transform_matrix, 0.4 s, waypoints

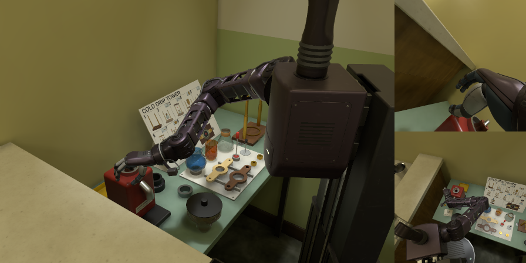R 510 -106 243, 49 7 -87, 86 13 50, 36, tips 12 15 104, 20 63 106, 5 63 105, -9 34 55, -18 34 49. Base. Camera 241 658 860, 6 -86 -50, -100 -7 0
matrix: -0.145 0.857 0.495 0.510 0.989 0.127 0.070 -0.106 -0.003 0.499 -0.866 0.243; gripper: 0.036; thumb: 0.012 0.015 0.104; index: 0.020 0.063 0.106; middle: 0.005 0.063 0.105; ring: -0.009 0.034 0.055; little: -0.018 0.034 0.049
base: 0.000 0.000 0.000

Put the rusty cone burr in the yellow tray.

matrix: -0.163 0.987 -0.006 0.531 0.987 0.163 -0.001 -0.214 0.000 -0.006 -1.000 0.278; gripper: 0.035; thumb: 0.012 0.014 0.105; ring: -0.009 0.034 0.054
